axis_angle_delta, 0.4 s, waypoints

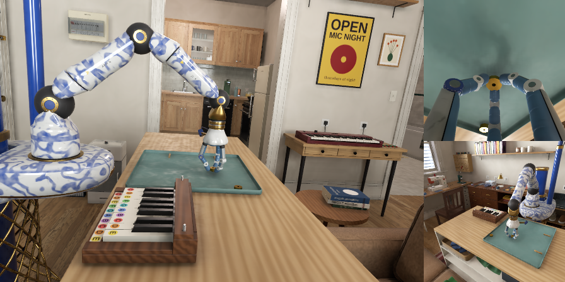R 589 42 890, 0 0 -100, 100 4 0, 20, tips 0 -19 146, 15 9 146, -15 9 146. Base. Camera 431 -933 1209, 14 97 -22, 99 -13 8

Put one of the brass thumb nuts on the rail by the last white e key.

position: -0.1 -0.4 5.9; gripper: 0.5; thumb: 0.0 1.2 -0.5; index: -1.3 -0.9 -0.7; middle: 1.3 -1.0 -0.8
base: 0.0 0.0 0.0
